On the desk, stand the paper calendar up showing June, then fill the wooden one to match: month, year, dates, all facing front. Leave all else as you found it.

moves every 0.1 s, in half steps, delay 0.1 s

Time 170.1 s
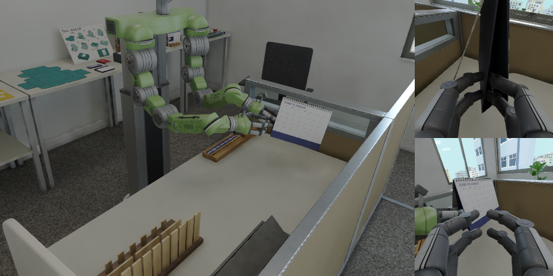C530 R564661571590516540539509408014t518484646i518515645m482515645r482486645e455670600 L586676605585542468469491405000t519505645i518495645m482494645r482504645e499681686

R485504488461494492500i500501501m500501501
R485504488460494494500
R487504491460494494500
R487504491461494492500
R485504488463494492500
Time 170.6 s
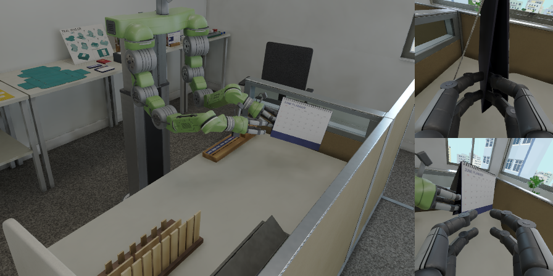C530 R561663568590524537543474413020t518482647i518518647m482518647r482482647e455671599 L586676605585542468469491405000t519505645i518495645m482494645r482504645e499681686

R485504488462492494500
R485504488460492494500
R485504488460492494500
R483504488460492496500
R483504486460492496500
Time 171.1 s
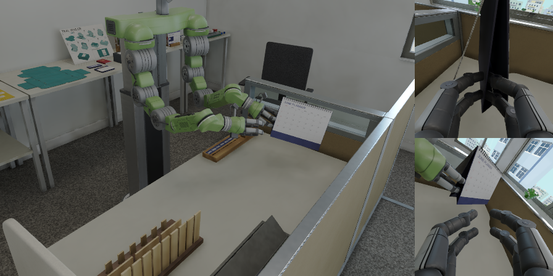C530 R557665564589530534545444431020t518482647i518518647m482518647r482482647e454671598 L586676605585542468469491405000t519505645i518495645m482494645r482504645e499681686

R483504486462490496500
R483504486462490496500
R483504486460490496500
R483504486462490496500
R483504486462490496500
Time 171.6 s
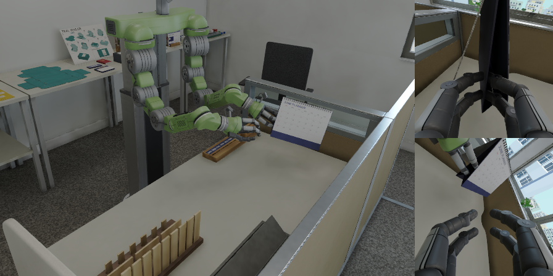C530 R553667560588538529547422459020t518482647i518518647m482518647r482482647e453672597 L586676605585542468469491405000t519505645i518495645m482494645r482504645e499681686

R481504486462488498500
R481504486462488498500 Lt499471478i500526486
R481504486462488498500
R481502486462488498500
R481502486460488500500
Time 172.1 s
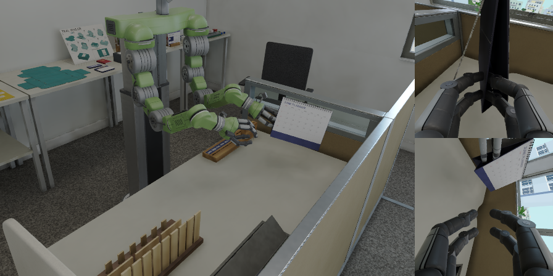C530 R549669555586545524548412492020t518482647i518518647m482518647r482482647e452672596 L586676605585542468469491405000t518505645i518495645m482494645r482504645e499681686

R480502484462486500500
R480504484462486500500
R480504484462486500500
R480504484462486502500
R478502484464486502500
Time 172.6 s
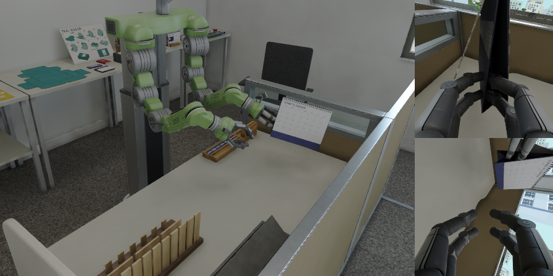C530 R544670550584551518546416529020t518482647i518518647m482518647r482482647e451673595 L586676605585542468469491405000t518505645i518495645m482494645r482504645e499681686

R478502484463484504500
R478502484463484504500
R478502484463484504500
R478502484463484504500
R478502484463484504500
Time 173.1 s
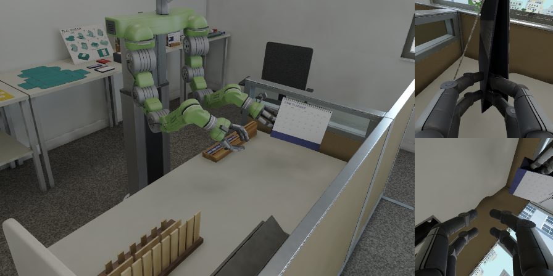C530 R538671545580558511541432560020t518482647i518518647m482518647r482482647e450673594 L586676605585542468469491405000t518505645i518495645m482494645r482504645e499681686

R476500483465482505500
R476500483465482506500
R476500483465482506500
R474502483465482508500
R474500483465482508500
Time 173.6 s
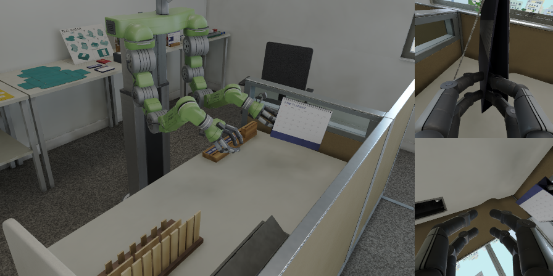C530 R532672540576564504532457584020t518482647i518518647m482518647r482482647e449673593 L586676605585542468469491405000t518505645i518495645m482494645r482504645e499681686

R473500485465482508500
R473500485465480508500
R475500485469482509500
R483500490481490506500
hold
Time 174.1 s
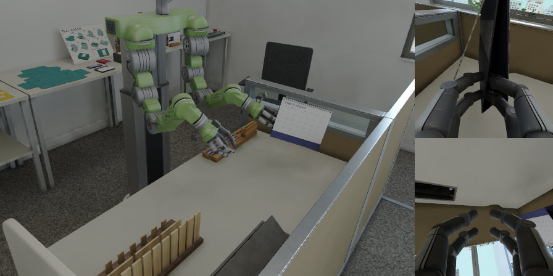C530 R525673535572570496518487597020t518482647i518518647m482518647r482482647e448674592 L586676605585542468469491405000t518505645i518495645m482494645r482504645e499681686

hold
hold
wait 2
R500496504
hold
hold
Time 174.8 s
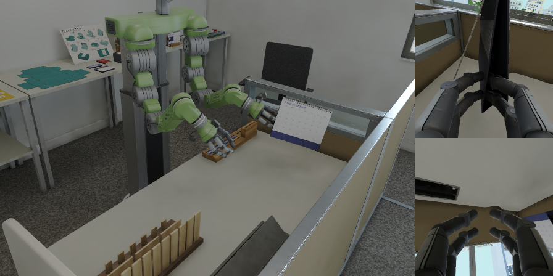C530 R525673534571570494517490598020t518482647i518518647m482518647r482482647e448674592 L586676605585542468469491405000t518505645i518495645m482494645r482504645e499681686

R498498502498498500500
R488498495487492505500
R477498488475484509500
R472498483467480511500
R470498483467478513500
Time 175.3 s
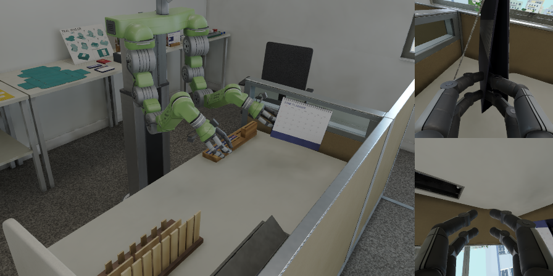C530 R522673532569572491510502599020t518482647i518518647m482518647r482482647e448674592 L586676605585542468469491405000t518505645i518495645m482494645r482504645e499681686

R469498485469478513500
R469498485468478515500
R469498485468478515500
R467496485470478515500
R467496485472478515500
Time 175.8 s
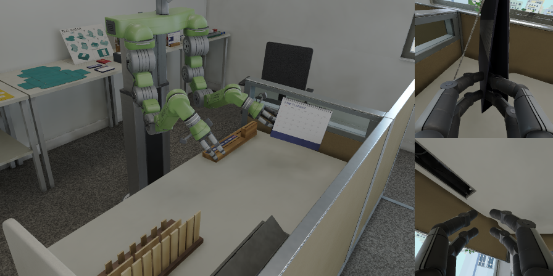C530 R514673527562576483488530595020t518482647i518518647m482518647r482482647e447674591 L586676605585542468469491405000t518505645i518495645m482494645r482504645e499681686

R467496485470478517500
R467496485470478517500
R465496486472478519500
R465494486474478519500
R465494486474476519500
